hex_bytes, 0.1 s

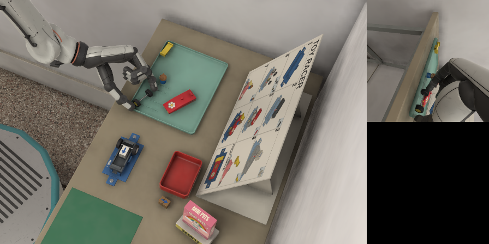R -56 1300 797, 59 56 -58, 70 0 71, 42, tips 21 23 177, 21 110 178, 9 62 105, -14 57 94, -31 56 84. Camera 1328, 4 88 48, 100 -5 0

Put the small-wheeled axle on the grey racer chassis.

800800800800800800BE280785C8008007AC800800800800800800800800800800
